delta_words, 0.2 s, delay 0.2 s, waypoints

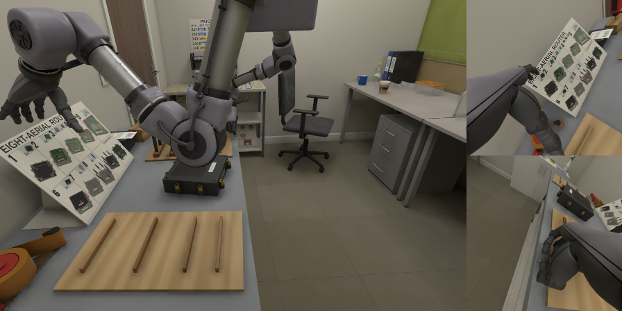R -10 492 1160, 9 100 1, -19 3 -98, 6, tips 15 31 108, 22 62 110, 5 43 74, -11 40 66, -27 38 59. L -410 196 520, 0 100 0, 89 0 -46, 96, tips 15 37 107, 29 -132 104, 5 -133 105, -19 -133 101, -45 -125 82. Base. Camera 1366, -2 47 88, 100 3 0

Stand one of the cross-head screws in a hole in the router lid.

R down 13 near 2 tipaway 0t500500500i500500500m500500500r500500499l500500500 L right 0 tipaway 0t500500500i500500499m500500500r500500500l500500500 B500500500
